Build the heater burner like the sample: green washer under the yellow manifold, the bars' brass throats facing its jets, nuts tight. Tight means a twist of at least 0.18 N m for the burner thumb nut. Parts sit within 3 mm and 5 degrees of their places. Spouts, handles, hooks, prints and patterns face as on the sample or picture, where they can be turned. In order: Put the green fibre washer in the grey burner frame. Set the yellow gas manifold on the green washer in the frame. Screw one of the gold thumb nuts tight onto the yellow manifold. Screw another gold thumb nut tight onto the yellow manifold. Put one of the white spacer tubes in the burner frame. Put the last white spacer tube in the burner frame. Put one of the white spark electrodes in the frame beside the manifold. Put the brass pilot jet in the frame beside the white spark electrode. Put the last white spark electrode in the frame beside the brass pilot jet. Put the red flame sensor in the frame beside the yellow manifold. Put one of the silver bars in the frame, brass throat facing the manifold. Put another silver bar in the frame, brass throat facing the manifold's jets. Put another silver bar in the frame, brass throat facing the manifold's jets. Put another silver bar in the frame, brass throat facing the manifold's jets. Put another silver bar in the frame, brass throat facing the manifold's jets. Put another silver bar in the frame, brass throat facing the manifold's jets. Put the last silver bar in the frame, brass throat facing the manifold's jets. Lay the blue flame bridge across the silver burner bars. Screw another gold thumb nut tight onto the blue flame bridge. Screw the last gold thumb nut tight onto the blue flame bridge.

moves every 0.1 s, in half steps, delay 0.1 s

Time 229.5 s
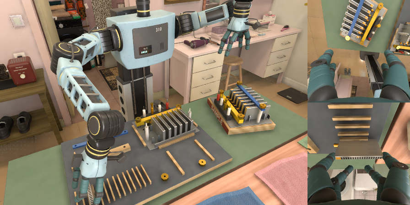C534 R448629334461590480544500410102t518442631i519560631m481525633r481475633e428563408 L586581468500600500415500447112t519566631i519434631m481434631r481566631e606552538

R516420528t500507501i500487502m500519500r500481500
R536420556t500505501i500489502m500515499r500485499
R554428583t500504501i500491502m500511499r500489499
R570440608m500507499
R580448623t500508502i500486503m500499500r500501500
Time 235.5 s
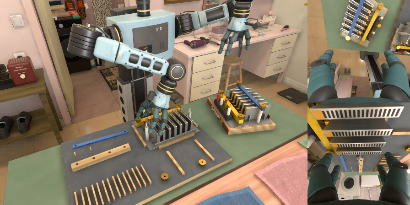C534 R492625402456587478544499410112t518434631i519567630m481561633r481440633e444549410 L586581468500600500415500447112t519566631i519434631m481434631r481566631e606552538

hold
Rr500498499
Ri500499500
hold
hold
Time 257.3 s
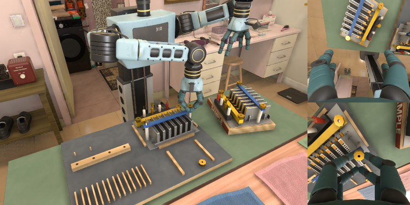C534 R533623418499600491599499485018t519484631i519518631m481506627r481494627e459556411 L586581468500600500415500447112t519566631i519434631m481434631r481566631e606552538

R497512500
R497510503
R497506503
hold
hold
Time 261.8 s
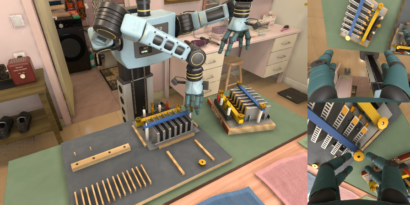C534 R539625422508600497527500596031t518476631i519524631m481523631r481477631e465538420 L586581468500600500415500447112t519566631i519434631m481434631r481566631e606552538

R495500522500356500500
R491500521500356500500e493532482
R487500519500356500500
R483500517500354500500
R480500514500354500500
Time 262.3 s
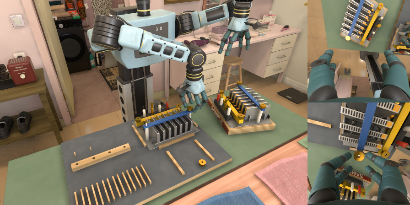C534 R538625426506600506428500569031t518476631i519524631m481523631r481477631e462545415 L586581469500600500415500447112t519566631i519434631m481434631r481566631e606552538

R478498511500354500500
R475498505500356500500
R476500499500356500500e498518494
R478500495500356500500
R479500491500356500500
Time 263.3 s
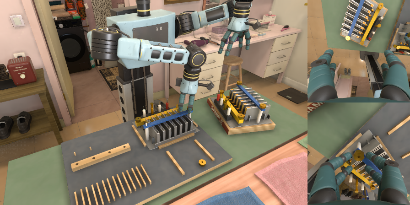C534 R530625423492600500497499400031t518476631i519524631m481523631r481477631e460554412 L586581468500600500415500447112t519566631i519434631m481434631r481566631e606552538

R503498482500356500500e500512497
R507500481500356500500e499506498
R510500484500358500500
R512500487500368500500
R512500493500384500500t500505500i500494500m500495500r500505500
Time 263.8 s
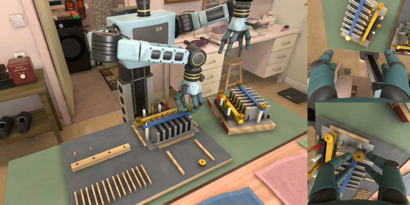C534 R532625419496600493586500449031t518476631i519524631m481523631r481477631e460556411 L586581468500600500415500447112t519566631i519434631m481434631r481566631e606552538

R509500495498420501500t500502500i500497499m500499500r500501500
R502500499498456501500t500505499i500491498m500492498r500508498
Rt500505500i500495500m500496500r500504500
R498500501500494500500
Rt500498500i500502500m500498501r500502501
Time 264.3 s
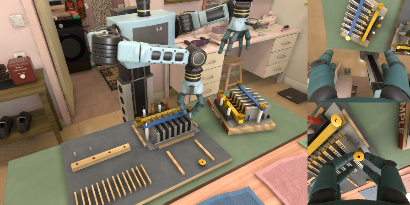C534 R534625418498600491599500484021t518482631i519519631m481517630r481482630e460557411 L586581469500600500415500447112t519566631i519434631m481434631r481566631e606552538

Rt500498500m500497501r500503501
Rm500497501r500504501
R497498500500502500500t500506499i500491498m500494498r500505498
R496498501500504500500t500511497i500483495m500488495r500512495
R494498502500512500500t500499500i500501500m500499500r500501500
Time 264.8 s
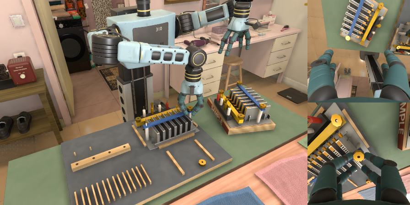C534 R534625418498600491599500484019t518483631i519518631m481511630r481489629e460557411 L586581468500600500415500447112t519566631i519434631m481434631r481566631e606552538

R491498505499542498500t500503499i500495498m500496499r500505499
R487498506499576498500t500508497i500487495m500492497r500509497
R482498510500610497500t500512496i500481493m500485493r500515493
R482498513502630499500e503490503
R484498519502640499500t500512496i500481493m500487494r500512494
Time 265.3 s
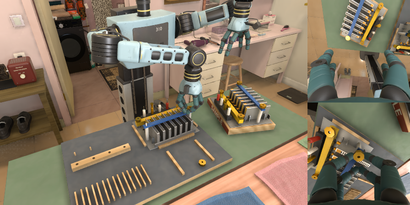C534 R532625419495600493580499440018t518483630i519518630m481506628r481494628e460557411 L586581468500600500415500447112t519566631i519434631m481434631r481566631e606552538

R488498520500644500500i500481492
R492498522500644500500
R495498522500644500500
R501498523500644500500e503490503
R505498522500644500500e504486505
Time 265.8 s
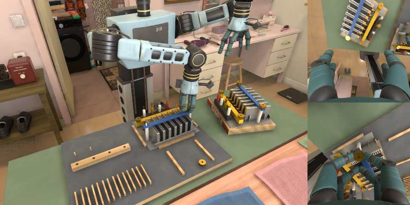C534 R530626424492600502474500403018t518484630i519518631m481505629r481494628e460555412 L586581468500600500415500447112t519566631i519434631m481434631r481566631e606552538

R510498518499644498500e504486505
R513498515499644498500e504488505
R516498513499644498500e504486505
R518498509502644499500e502482506
R518498503502644499500
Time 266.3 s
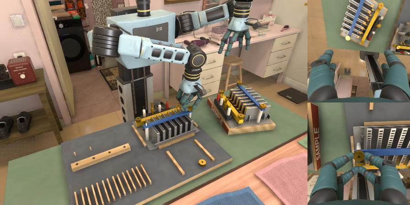C534 R534626427498600508402500478018t518483630i519518631m481505629r481494628e461551413 L586581468500600500415500447112t519566631i519434631m481434631r481566631e606552538

R519498497500644497500
R518498493499644498500
R515498490500644500500
R512496487500644500500
R510498484500644500500e511468517
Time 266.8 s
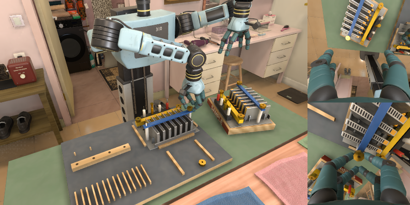C534 R538626426506600505435500576018t518483630i519517631m481505629r481494628e462546415 L586581469500600500415500447112t519566631i519434631m481434631r481566631e606552538

R505496481499644498500e512462521
R499496480499644498500
R495496481499644498500
R492496481500642500500
R489496483500632500500
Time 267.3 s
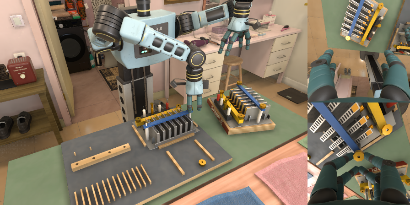C534 R538626421508600496537500593018t518483631i519517631m481505629r481494628e464538420 L586581468500600500415500447112t519566631i519434631m481434631r481566631e606552538

R487496488500616500500t500509497i500485495m500491496r500509496
R489496493500580500500t500503499i500495499m500497499r500503499
R492496496500544500500t500499500i500501500m500501500r500499500
R496498498t500497500i500503500m500503500r500497500
Rt500495500i500505500m500505500r500495500
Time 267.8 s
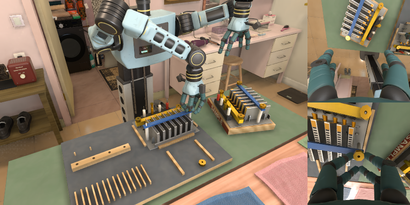C534 R537625419505600493581500559022t518481631i519520631m481507629r481492629e466535423 L586581469500600500415500447112t519566631i519434631m481434631r481566631e606552538

Rt500493500i500507500m500513501r500488501
R497500503500500500500t500496500i500504500m500513502r500487502
Rt500499500i500501500m500511502r500489502
Ri500499500
R498498501500494500500m500504500
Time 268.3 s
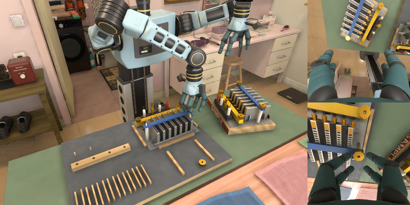C534 R537625419505600493581500558032t518476631i519524631m481521631r481479631e466535423 L586581469500600500415500447112t519566631i519434631m481434631r481566631e606552538

R501498504500464500500m500502500r500498500
R505498509500426500500
R506498513500392500500
R506498516500370500500
R504498520500360500500
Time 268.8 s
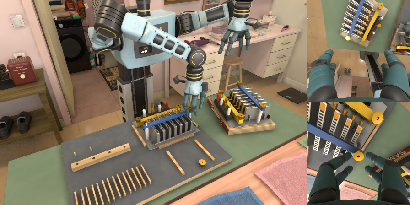C534 R538625421507600496547501588031t518477631i519524631m481523631r481477631e465537421 L586581469500600500415500447112t519566631i519434631m481434631r481566631e606552538

R500498521500356500500
R495498522500356500500e492534481
R492500522500356500500e491532484
R487500519500356500500e493530485
R483500517500354500500e494530487
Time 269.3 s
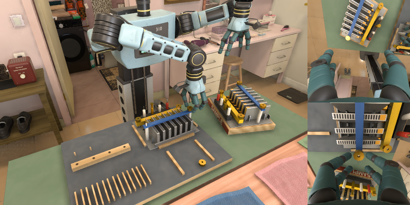C534 R538625426506600505436500576031t518477631i519524631m481523631r481477631e462546415 L586581469500600500415500447112t519566631i519434631m481434631r481566631e606552538

R479500512500354500500e495528488
R478500511500354500500
R477498504501356502500
R477498501501356502500
R478500495501356502500
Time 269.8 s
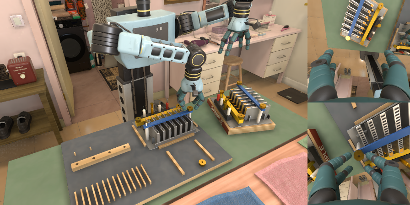C534 R534625427498600508403500478031t518477631i519524631m481523631r481477631e461551413 L586581469500600500415500447112t519566631i519434631m481434631r481566631e606552538

R479500491500356500500e499514496
R481500487500356500500e500510497
R484500484500354500500e500510497
R487500482500354500500e500512497
R493498480500356500500e497510497
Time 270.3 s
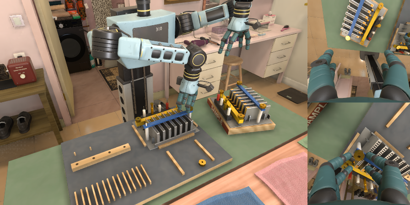C534 R530625424492600502475500403031t518477631i519524631m481523631r481477631e460554412 L586581469500600500415500447112t519566631i519434631m481434631r481566631e606552538

R496498480500356500500e500510497
R502498480500356500500e500510497
R506500482500354500500e500512497
R510500484500356500500e502510499
R512500490498368501500
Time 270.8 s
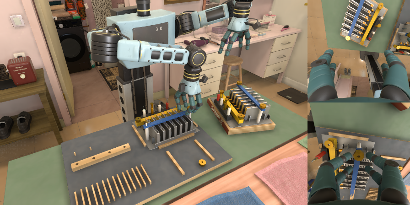C534 R531625420494600494567500426031t518477631i519524631m481523631r481477631e460556411 L586581469500600500415500447112t519566631i519434631m481434631r481566631e606552538

R512500493498384501500t500505500i500494500m500495500r500506500
R507500496500420500500t500510500i500490500r500510500
R504500499500456500500t500505500i500495500r500505500
R500500500t500505500i500499500m500495500r500505500
Rt500499500i500500499m500495500r500503500
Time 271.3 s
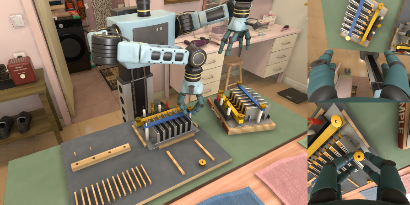C534 R534625419498600491599500483021t518482631i519519632m481518631r481484631e460557411 L586581469500600500415500447112t519566631i519434631m481434631r481566631e606552538

Rt500501500i500498499m500498500r500501500
Rt500506498i500490497m500494498r500506498
Rt500511496i500483494m500488495r500513494
Rt500514494i500479492m500483492r500517492
R497498503500502500500m500487494
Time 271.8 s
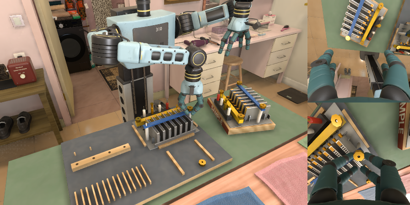C534 R534625418498600491599500484019t518483631i519518631m481508628r481493628e460557411 L586581468500600500415500447112t519566631i519434631m481434631r481566631e606552538

R496498501500512500500t500514495i500479492
R493498504500542500500
R487498506500576500500
R483498511499610498500
R483498514499630498500e503488503
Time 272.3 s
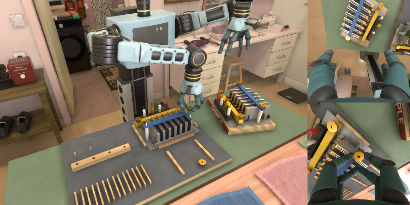C534 R532625419495600492585500448018t518484631i519517631m481506627r481495627e460557411 L586581468500600500415500447112t519566631i519434631m481434631r481566631e606552538

R484498519502640499500
R488498520502642499500
R492498522500644500500
R498498523500644500500
R502498522500644500500e505492503
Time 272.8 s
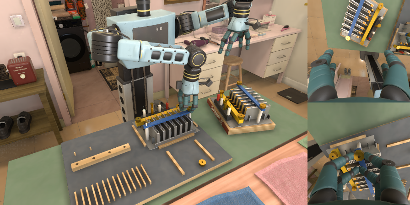C534 R530625423491600500495500400018t518484631i519518631m481506627r481495627e460555412 L586581468500600500415500447112t519566631i519434631m481434631r481566631e606552538

R507498520499644498500e504486505
R510498518499644498500e504486505
R513498515500644497500e501486504
R515498511502644499500
R516498507502644499500
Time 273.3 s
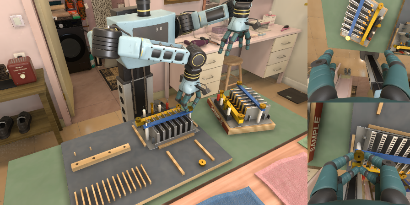C534 R533626427497600507410500457018t518484631i519518631m481506627r481495627e461552412 L586581469500600500415500447112t519566631i519434631m481434631r481566631e606552538

R518498503500644500500
R519498497500644500500
R518498493499644498500e506474510
R515498490499644498500
R512496487499644498500
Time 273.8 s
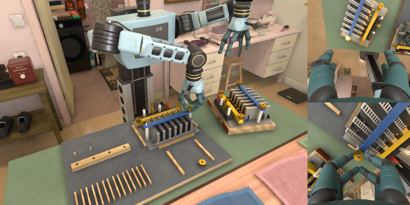C534 R537626427504600507414500551018t518484631i519518631m481506627r481495627e462549414 L586581468500600500415500447112t519566631i519434631m481434631r481566631e606552538

R510496484500644500500
R505496481502644499500
R499498480499644498500
R495496481499644498500e514462522
R490496482499642498500e518460527
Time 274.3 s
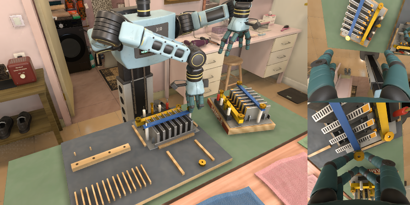C534 R539626422508600498516500599018t518484631i519518631m481506627r481495627e463541418 L586581468500600500415500447112t519566631i519434631m481434631r481566631e606552538

R489496483500634500500
R487496488500616500500t500510496i500484494m500494497r500507497
R489496493500580500500t500504499i500494498m500498499r500502499
R493498498500544500500t500499500i500501500m500501500r500499500
Rt500497500i500503500m500503500r500497500
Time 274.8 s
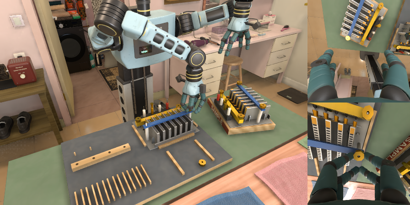C534 R537625419505600493580500560020t518482631i519518632m481507628r481494627e466535422 L586581469500600500415500447112t519566631i519434631m481434631r481566631e606552538

R497498500t500495500i500505500m500505500r500495500
Rt500494499i500506499m500511502r500488502
Rt500496500i500503500m500512503r500487503
Rt500499500m500510503r500489503
R497500503500494500500m500506502r500493502
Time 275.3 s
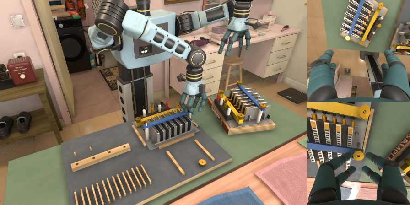C534 R537625419505600493581500558032t518476631i519524631m481518630r481483629e466535422 L586581469500600500415500447112t519566631i519434631m481434631r481566631e606552538

R500500506500464500500m500504501r500496501
R503500510500426500500
R504498515500390500500
R506498516500370500500
R503498519500360500500
